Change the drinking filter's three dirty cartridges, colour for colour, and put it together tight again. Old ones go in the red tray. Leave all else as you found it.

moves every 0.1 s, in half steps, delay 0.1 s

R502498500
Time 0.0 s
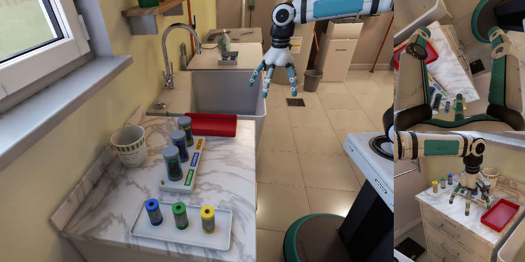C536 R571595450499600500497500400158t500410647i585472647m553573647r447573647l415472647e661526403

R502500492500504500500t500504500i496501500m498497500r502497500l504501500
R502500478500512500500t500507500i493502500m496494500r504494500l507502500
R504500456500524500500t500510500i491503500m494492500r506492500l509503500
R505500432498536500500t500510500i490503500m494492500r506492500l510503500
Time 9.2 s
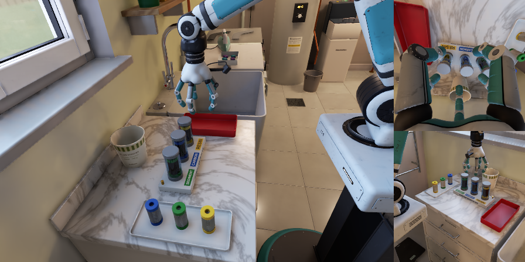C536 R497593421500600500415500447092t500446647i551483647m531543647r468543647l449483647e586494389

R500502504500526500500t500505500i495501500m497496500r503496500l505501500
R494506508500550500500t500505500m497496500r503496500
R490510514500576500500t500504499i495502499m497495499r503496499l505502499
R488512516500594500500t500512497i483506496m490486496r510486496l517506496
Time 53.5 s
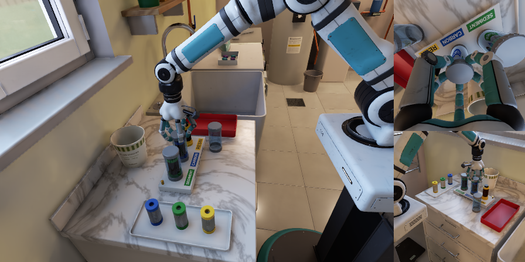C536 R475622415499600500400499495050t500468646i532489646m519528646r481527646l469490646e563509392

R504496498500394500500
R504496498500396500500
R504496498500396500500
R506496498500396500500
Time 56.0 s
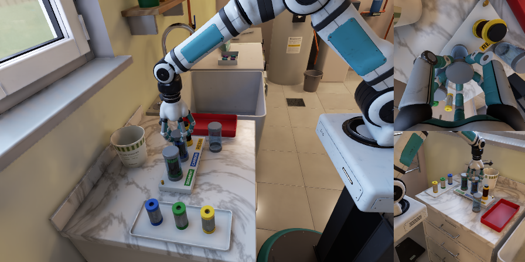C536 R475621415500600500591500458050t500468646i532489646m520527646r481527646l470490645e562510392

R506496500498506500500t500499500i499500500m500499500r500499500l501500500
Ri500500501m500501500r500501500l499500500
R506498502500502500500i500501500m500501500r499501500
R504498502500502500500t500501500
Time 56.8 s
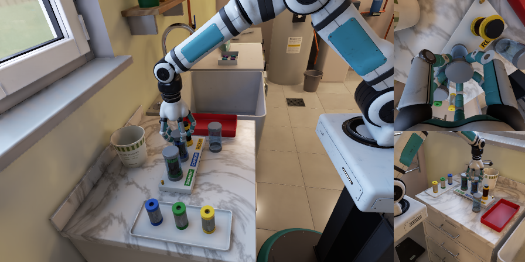C536 R476621415500600500587500450057t500463646i535487647m521530646r479529646l466489646e562509392

R502498502500590500500i502500500m501502500l497499500
R500498500500600500500t500500501
R500500500500602500500
R502500502500602500500
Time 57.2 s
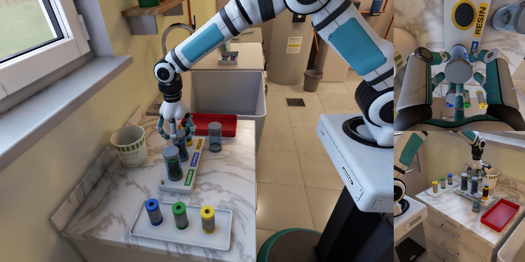C536 R476621415500600500541500409067t500458646i539488646m524533647r476533646l461487646e562510392

R502498502500602500500
R502498500500602500500
R502498500500602500500
R502498502500602500500
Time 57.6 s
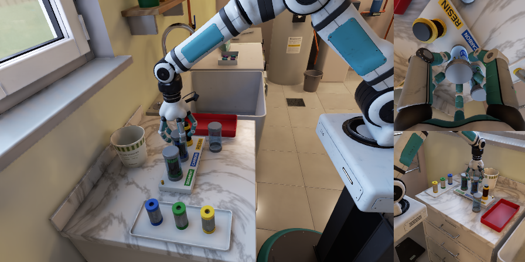C536 R475621415500600500465500406066t500459647i539488646m524533647r476533646l461487646e562510392

R502498502500602500500
R502498500500602500500
R504498500500602500500
R504498502500602500500
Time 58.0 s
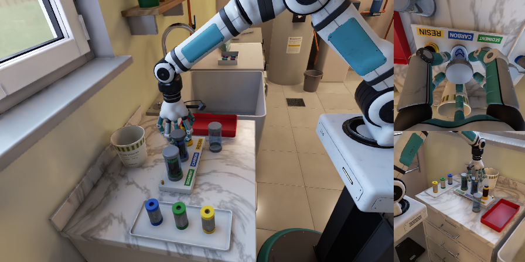C536 R475621415500600500409500458066t500459647i539488646m524533647r476533646l461487646e562510392

R502498502500602500500
R502498500500602500500
R502498500500602500500
R502498500500602500500
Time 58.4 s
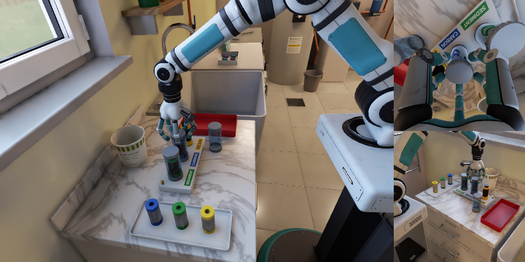C536 R475621415500600500406500534066t500459647i539488646m524533647r476533646l461487646e562510392

R502498502500602500500
R504498502500602500500
R504498500500602500500
R502498500500602500500
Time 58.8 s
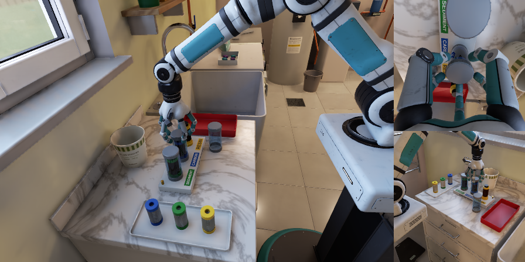C536 R476621415500600500458500591066t500459647i539488646m524533647r476533646l461487646e562510392

R502498500500602500500
R502500502500602500500
R502498502500602502500
R502498500500602502500
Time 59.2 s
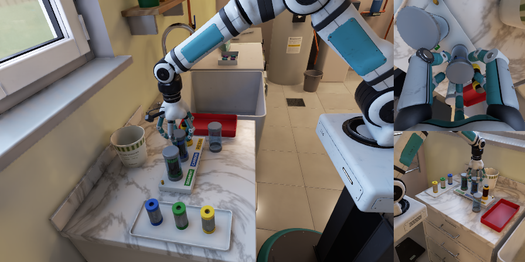C536 R476621415501600500534500594066t500459647i539488646m524533647r476533646l461487646e562510392

R504498500500602500500
R504498500500600500500
R502498502500570500500
R502498502500530500500
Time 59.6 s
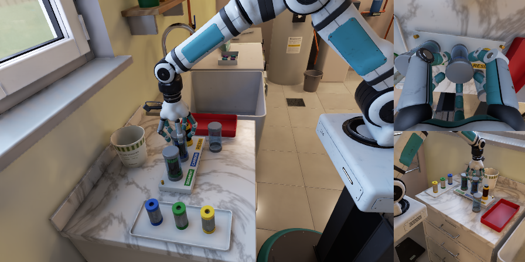C536 R476621415500600500590500544066t500459647i539488646m524533647r476533646l461487646e562509392

hold
hold
R502498500500496500500t500501500m500499500
R502498500500494500500t500505500i497501500m498496500r502497500l503501501
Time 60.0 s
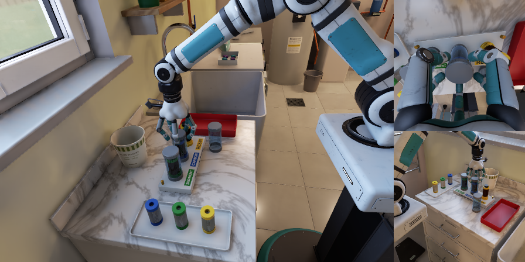C536 R476621415500600500595500531066t500459647i539488646m524533647r476533646l461487646e562510392

R502498500500494500500t500506500i496501500m497496500l504501501
R502498500500490500500t500506500i496501500m497496500r502497500
R502498502500470500500t500506500i496501500m497496500r502497500l505502500
R504498502500446500500t500501500i496501500m497496500r502497500l506502500
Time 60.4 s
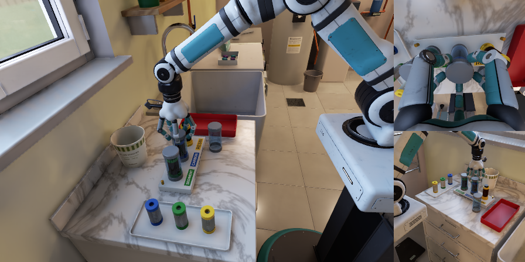C536 R475621415500600500593500536058t500464647i536489646m522530647r478531646l464488647e562510392

R504498500500424500500i496501501m501500500r502497501
R504498500500408500500i496501500r502497500l501500499
R504498500500402500500t500502499i499500500m499498499r501500500l502502499
R502500500498400500500t500514495i483505493m489484493r510487494l518507493
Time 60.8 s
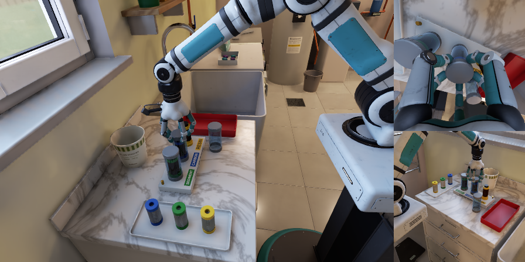C536 R475621415500600500561500579056t500464647i534490647m521529647r479529647l467488647e562510392

R502500500498398500500t500526488i467510482m479471482r519473483l534512482
R504498502500398500500t500534480i456513469m473462469r526463470l544515468
R504498502500400500500m473463470l543515469
R502496500500400500500i458512470
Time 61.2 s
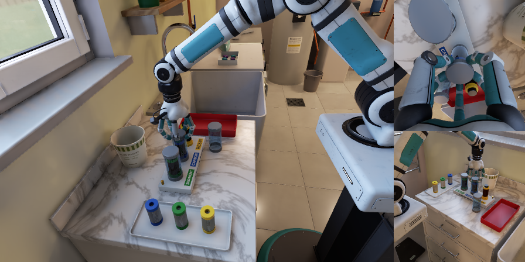C536 R475621415500600500488500599050t500468646i532491646m520527646r481527646l469489646e562510392

R502496502500400502500i458512471
R502496502498400502500t500532482m474463470
R502496500498398500500
R502496500500398500500
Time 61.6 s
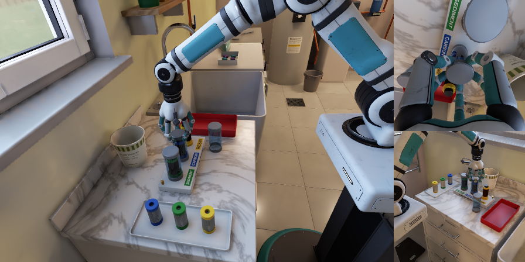C536 R476621415500600500417500556050t500468646i531491646m519527646r480527646l469489646e562510392

R502496500500400500500
R502496500500400500500
R502496500500400500500
R502496500498398500500
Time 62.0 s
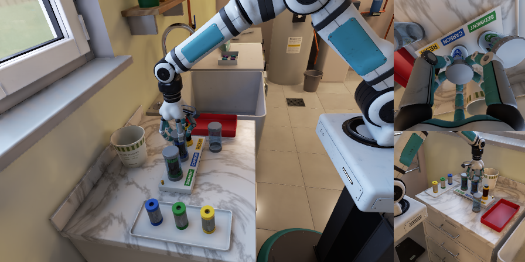C536 R476621415500600500400500492050t500468646i531491646m519527646r480527646l469489646e562509392

R502496500498398500500i458511471l542516470
R502496500500400500500
R502496498500400500500
R504496498500400500500
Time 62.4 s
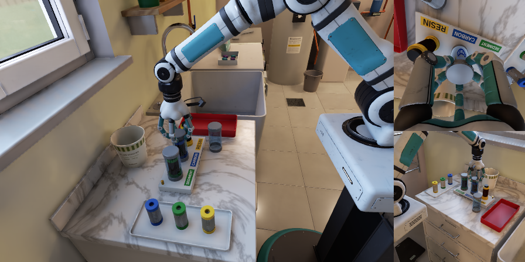C536 R475621415500600500434500425050t500468646i531491646m519527646r480527646l469489646e562509392

R504496498500400500500
R504496498500398500500
R504496498500398500500
R504496498500400500500
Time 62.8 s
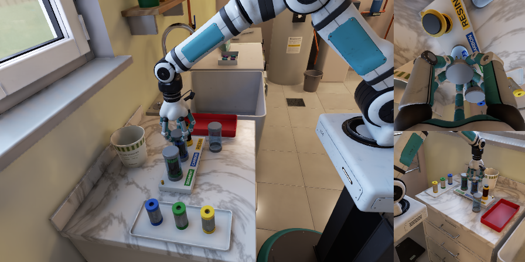C536 R475621415500600500505500400050t500468646i531491646m519527646r480527646l469489646e563509392

R504496498500400500500
R504496500500400500500
R504496500500400500500
R504496500500430500500
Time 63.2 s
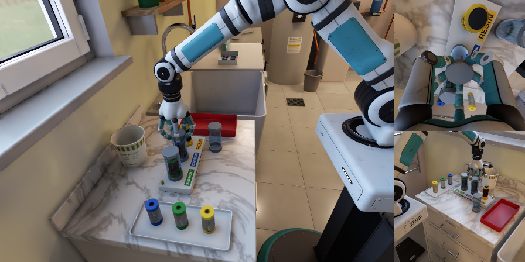C536 R475621415500600500573500431050t500468646i531491646m520527646r481527646l469489646e563509392

R504496500500470500500
hold
hold
R506496500500504500500t500529484i461510475m476466474r523466474l539516474
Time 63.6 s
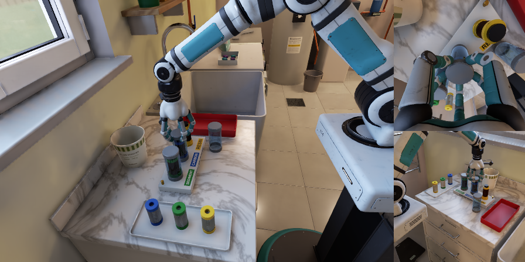C536 R475621415500600500591500458050t500468646i531491646m520527646r481527646l469489646e562509392

R506496500500506500500t500514494i480505491m488483491r512483491l520508491
Rt500499500i500501500m499500500r500500501l501500500
R504498500500504500500i500501500m500501500r499500500l500499500
R504498500i500501500r499500500l500500499
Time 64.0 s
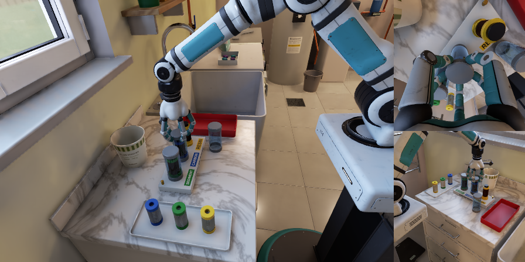C536 R475621415500600500590500457052t500466646i532489646m521527646r481528646l468489647e563509392

R504498500500506500500t500501499i500501499r499500499l500500499
R504498500500520500500t500500499i501500499m500501499r499501499l499500499
R504498500500540500500t500496500i504499500m502505500r497504500l495499500
R504498502500566500500t500494500i506499500m503506500r496505500l493499500
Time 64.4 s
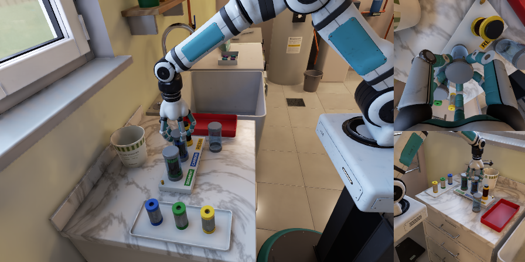C536 R475621415500600500587500450055t500464646i534489646m521528646r479529646l466488646e563509392

R502498502500590500500t500494500i505499500m503504500r497503500l495499500
R502498502500600498500t500498500i502499500m501501500r499501500l498500500
R502500500500602498500
R502500500500602500500
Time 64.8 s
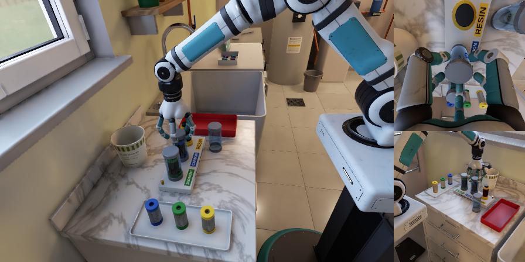C536 R476621415500600500541500409066t500458646i539488646m524533646r476533646l461487646e562509392

R502498500500602500500
R502496502500602500500
R502498502500602500500
R502498502500602500500
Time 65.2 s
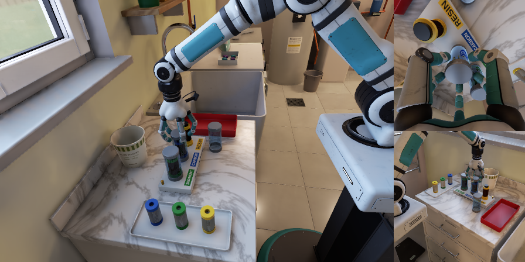C536 R476621415500600500465500406065t500459646i539487646m524533646r476533646l461487646e562509392

R502498500500602500500
R502498500500602500500
R502498500500602500500
R502498502500602500500
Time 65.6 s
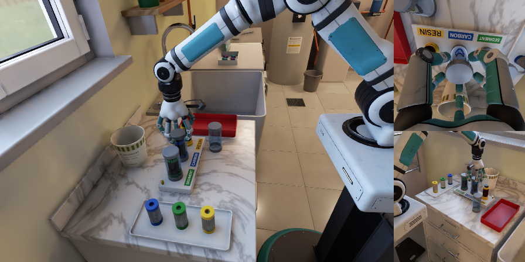C536 R475621415500600500409500458065t500459646i539487646m524533646r476533646l461487646e562509392

R502498502500602500500
R504498500500602500500
R504498500500602500500
R502498500500602500500
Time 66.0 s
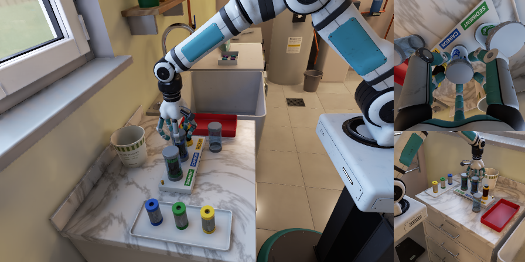C536 R476621415500600500406500534065t500459646i539487646m524533646r476533646l461487646e562509392

R502498502500602500500
R502498502500602500500
R502498500500602500500
R502498500500602500500
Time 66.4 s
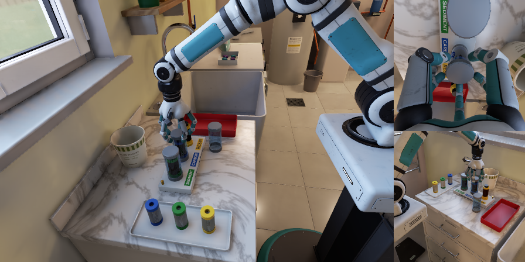C536 R476621415500600500457500591065t500459646i539487646m524533646r476533646l461487646e562509392

R502498500500602500500
R502498502500602502500
R504498502500602502500
R504498500500602500500
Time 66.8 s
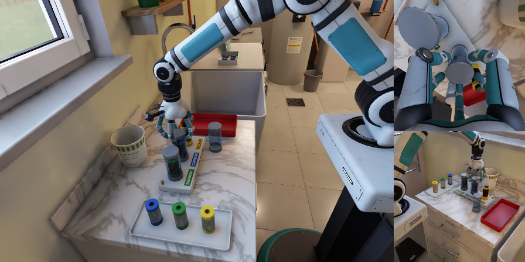C536 R475621415500600500534500594065t500459646i539487646m524533646r476533646l461487646e562509392

R502498500500602500500
R502498500500600500500
R502498502500570500500
R502498502500530500500
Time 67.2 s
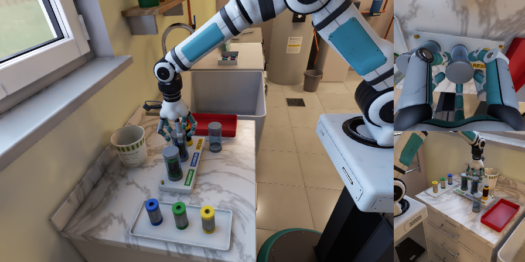C536 R475621415500600500590500544065t500459646i539487646m524533646r476533646l461487646e562509392

hold
hold
R504498500500496500500t500502500i498500500m499499500r501499500l502501500
R504498500500494500500t500504500i496501500m498497500r502497500l504502500
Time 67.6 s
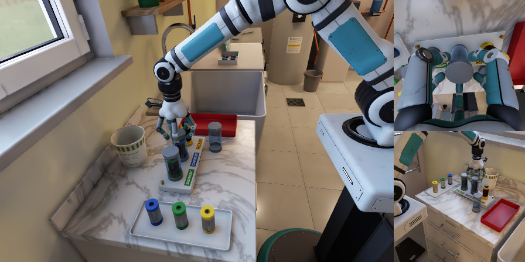C536 R475621415500600500595500531065t500459646i539487646m524533646r476533646l461487646e562509392

R502498500500494500500t500504500m498497500l504502500
R502498500500490500500t500504500i496501500m498497500r502497500l504501500
R502498502500470500500t500504500i496501500m498497500r502497500l505501500
R502498502500448500500t500504500i496501500m498497500r502497500
